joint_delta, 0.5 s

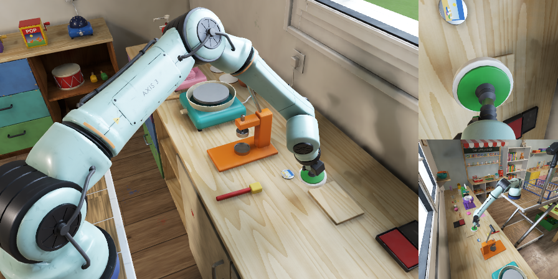R joints -36 70 -30 79 69 23 49, 913 99 95, 39 9 -92, 90 15 40, 0. Camera 399 -449 809, 26 73 -63, 93 -37 -5

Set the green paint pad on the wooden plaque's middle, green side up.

R514540463436460534563500
